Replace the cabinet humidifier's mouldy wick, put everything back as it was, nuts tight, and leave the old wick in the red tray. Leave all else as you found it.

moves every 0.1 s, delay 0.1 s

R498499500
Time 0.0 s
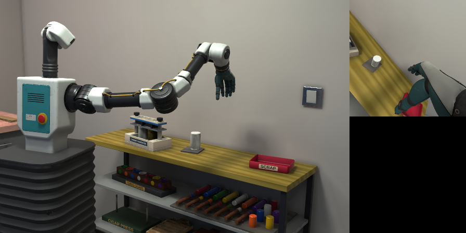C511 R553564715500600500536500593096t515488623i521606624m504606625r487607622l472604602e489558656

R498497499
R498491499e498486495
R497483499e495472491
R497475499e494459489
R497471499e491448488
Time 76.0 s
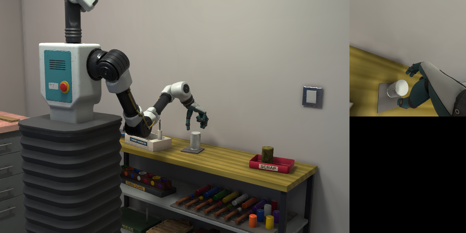C511 R528611764500600500585500553072t515503624i524590626m506590625r490540566l479539560e461595696

hold
hold
hold
R500498499
hold
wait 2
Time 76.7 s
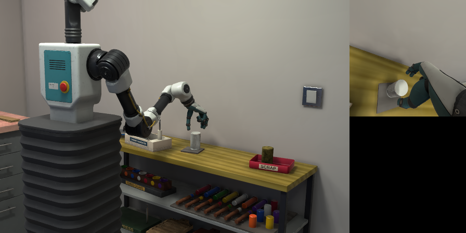C511 R528611764500600500585500553072t515503624i524590626m506590625r490540566l479539560e461595695

R499509500t500504500i500496500m500495500
R499520499
R499526499t500504500i500496500m500495500
R499521499t500504500i500496500m500495500
R498512500t500504500i500496500m500495500
R498504499t500504500i500496500m500495500
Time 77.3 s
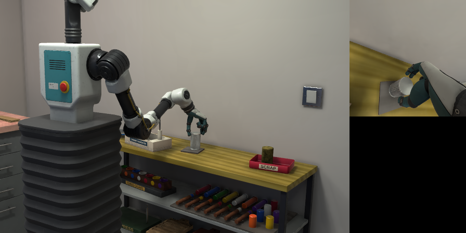C511 R528620764500600500585500553060t515509624i524585626m506583625r490540566l479539560e460598692

Rt500504500i500495500m500495500
Rt500504500i500495500m500495500
Rt500504500i500495500m500495500
R499498500t500504500i500495500m500495500
Rt500504500i500494500m500495500
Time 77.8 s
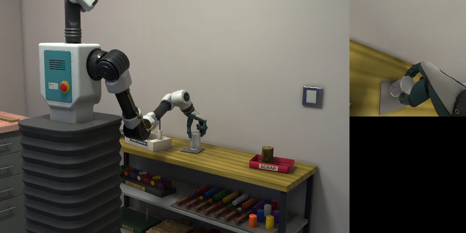C511 R528621764500600500585500553047t515514625i524577626m506576625r490540566l479539560e460598692

Rt500499500i500494500m500501500
Rt500501500i500499500m500499500
R498497500t500507499i499498499m500497499r500500499l500500499
R498491499t501514498i499496498m500494498r500500497l500500497
R499481500t501517498i499493499m500493498l501500497
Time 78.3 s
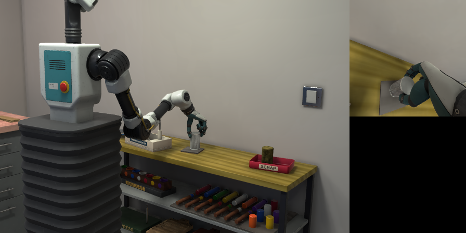C511 R528621764500600500585500553045t515514624i524574625m506574625r490540566l479539559e460598693

R499465500t501515498m500493498r500500497
R499450500t501515498i499492499m500492498r500500497l501501497
R498440500
R498436499r500500497l500500498
R498438499r500500497l500500498
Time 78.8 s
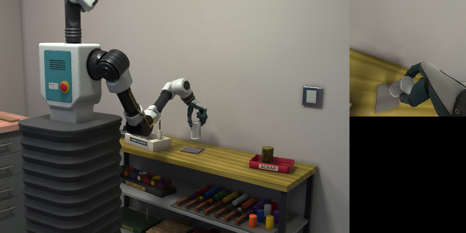C511 R528601764500600500585500553043t515516624i524574625m506574625r490540561l479540555e464592700

R499441499
R499455500
R499468500r500501498l500501498
R498484499
hold
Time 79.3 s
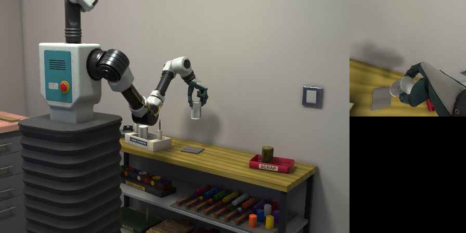C511 R528580764500600500585500553043t515516624i524574625m506573625r490540558l479540552e468583707

Rr499501499l500501499
hold
hold
Rt500515498r500502499l500501500
hold
R498499500
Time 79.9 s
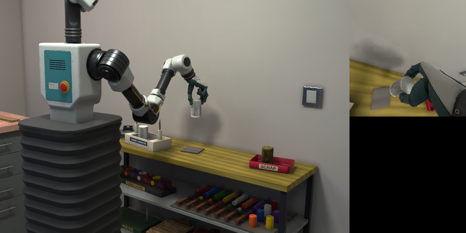C511 R528579764500600500585500553043t515516624i524573625m506573625r490543556l478542551e468583707

hold
hold
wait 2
B500503500
B499511500
B498520500
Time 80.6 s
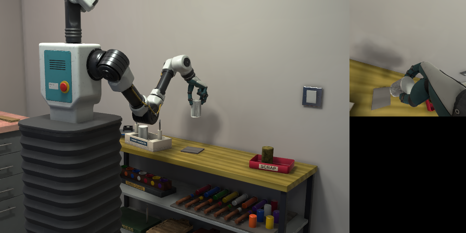C511 R528580764500600500585500553043t515516624i524573625m506573625r490543556l478542551e466583708

B497529500
B496536500
B496543500
B495549500
B495554500
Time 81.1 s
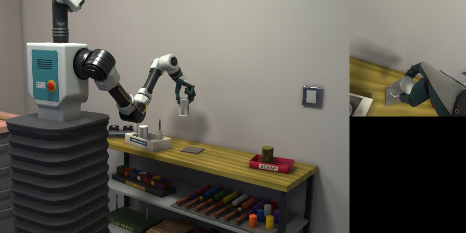C511 R508579773500600500585500553043t515516624i524573625m506573625r490543556l478542551e448583717

B494558500
B494561500
B494564500
B494565500
B494564500
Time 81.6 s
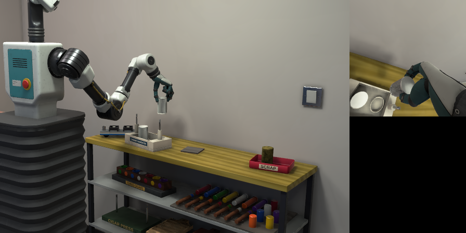C511 R479579786500600500585500553043t515516624i524573625m506573625r490543556l478542551e418583730

B494562500
B494559500
B495556500
Rt502515498 B495551500
B496545500
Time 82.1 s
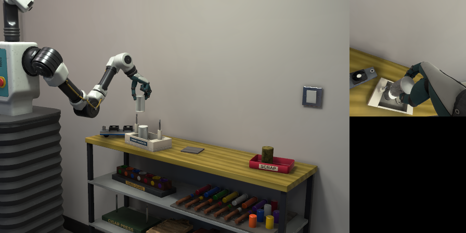C511 R451579799500600500585500553043t515516624i524573625m506573625r490543556l478542551e391583742

B496538500
B497531500
B498523500
B499515500
hold
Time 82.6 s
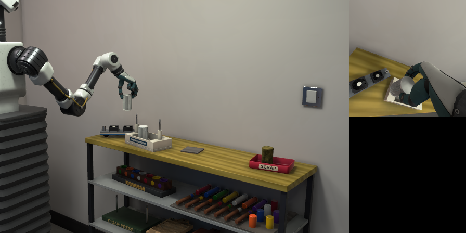C511 R437579805500600500585500553043t515516624i524573625m506573625r490543556l478542551e377583748

hold
hold
hold
R497498500
hold
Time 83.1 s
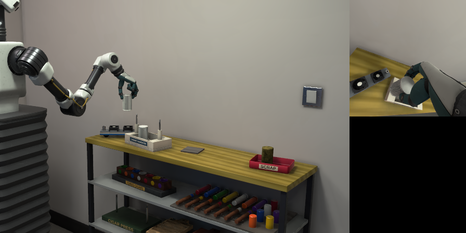C511 R438580804500600500585500553043t515516624i524573625m506573625r490543556l478542551e377583748

hold
hold
hold
hold
hold
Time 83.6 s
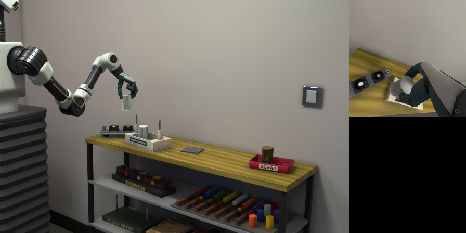C511 R437580805500600500585500553043t515516624i524573625m506573625r490543556l478542551e377583748

R504498495500499500500
R511497490500498500500
R524497480500496500500
R535497472500494500500t500515498i500493499
R543497466500492500500
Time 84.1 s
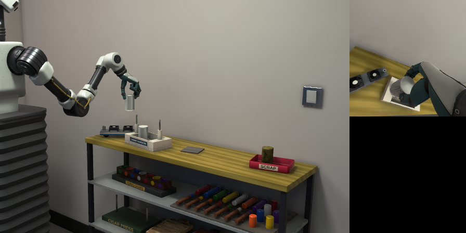C511 R446579799500600500582500557043t515516624i524573625m506573625r490543556l478542551e387584742

R546498463500491500500
R546500463500491500500
R544504464501491499500
R539515468501491499500
R531529474500490500500
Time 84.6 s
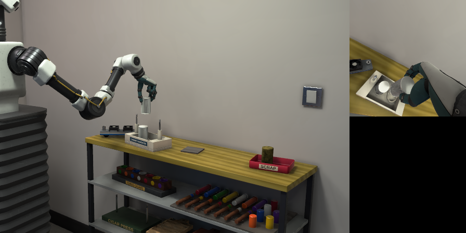C511 R468582782500600500573500569043t515516624i524573625m506573625r490543556l478542551e408581717

R519544484500490500500
R508553493500490500500
R500556499501492500500
R499551500501495499500
R498540500
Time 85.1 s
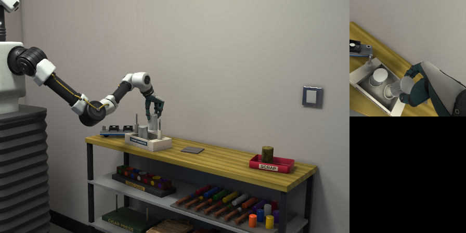C511 R473606778499600500562500579043t515516624i524573625m506573625r490543556l478542551e407586704

R499526499
R499511500
hold
R498498500
hold
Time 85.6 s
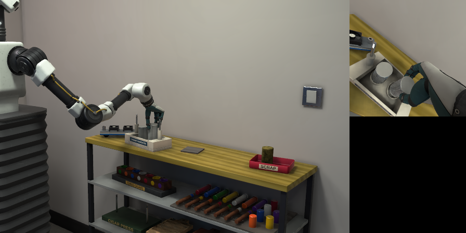C511 R473614778500600500562500579043t515516624i524573625m506573625r490543556l478542551e405588704

hold
hold
Rt502515498m499493499
R498497500
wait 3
R499500499
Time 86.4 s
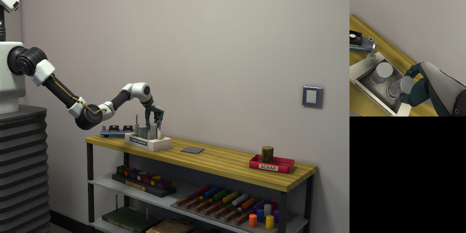C511 R473613778500600500562500579043t516516624i524573625m506573626r490543556l478542551e405588704

R499503499
R499505499
R499504499
R499503500
R499503500
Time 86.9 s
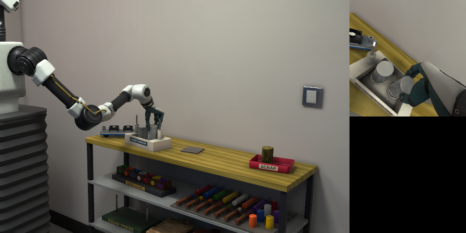C511 R474616777500600500562500579043t516516624i524573625m506573626r490543556l478542551e405589703

hold
hold
hold
R498501499t501518497i498491498m500492497
R498505500t501522496i498489498m500490497
R498508500
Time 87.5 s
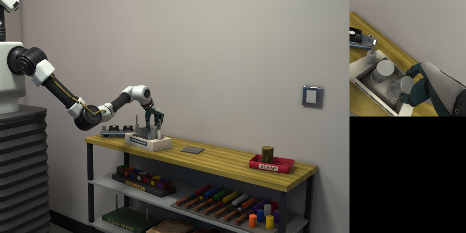C511 R473618777500600500562500579042t515516624i524573625m506573625r490543556l478542551e404589703

R498509500t501522495
R498508500
R498508500
hold
hold
